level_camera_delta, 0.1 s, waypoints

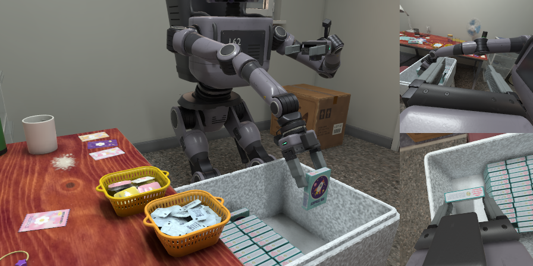R 297 380 722, 31 81 -50, -86 1 -51, 73. L 361 91 1151, -81 7 -59, -59 4 81, 94. Camera 1051, 0 33 94, 100 -1 0

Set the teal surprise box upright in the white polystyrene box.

R500516500499500500495 L500515500
